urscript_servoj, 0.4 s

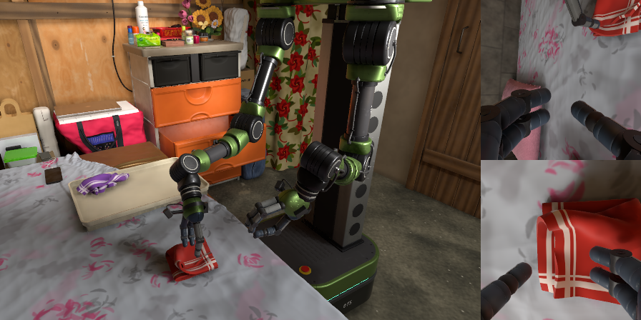R joints -25 25 66 46 -64 104, 601 119 549, 14 19 -97, -3 -98 -19, 57, tips 0 -38 145, 12 36 146, -12 36 147. L joints 26 -8 127 18 -108 -29, 501 304 692, 82 -23 -51, -53 -1 -85, 20, tips 0 19 145, 12 -18 146, -12 -18 146. Torso joints 368. Base. Camera 877 875 1192, -46 -79 -41, -86 51 0
servoj([-0.4392, 0.4379, 1.1459, 0.8015, -1.1149, 1.8138]) # right
rq_move(139) # right
set_thumb([0.000, -0.038, 0.145]) # right
set_index([0.012, 0.036, 0.146]) # right
set_middle([-0.012, 0.036, 0.147]) # right
servoj([0.4624, -0.1357, 2.2159, 0.3150, -1.8768, -0.5097]) # left
rq_move(215) # left
set_thumb([0.000, 0.019, 0.145]) # left
set_index([0.012, -0.018, 0.146]) # left
set_middle([-0.012, -0.018, 0.146]) # left
set_torso([0.368])
set_base([0.000, 0.000, 0.0000])

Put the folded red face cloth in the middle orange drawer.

servoj([-0.3439, 0.3926, 1.3050, 0.8835, -1.2739, 1.8368]) # right
rq_move(140) # right
set_index([0.012, 0.037, 0.146]) # right
rq_move(214) # left
set_index([0.012, -0.018, 0.147]) # left
set_base([0.000, 0.000, 0.0004])
